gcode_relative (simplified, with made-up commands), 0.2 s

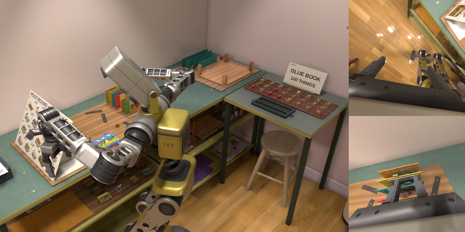R 427 -613 152, 68 -40 -62, -50 -87 0, 34. L 271 378 329, 0 0 -100, 0 -100 0, 110. Base. Camera -422 1243 1185, 23 -81 -54, -96 -27 -1

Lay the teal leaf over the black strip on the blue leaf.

T1 G91 G1 X0.2 Y0.3 Z-12.6 A0.0 B0.0 C-0.5 S34.4
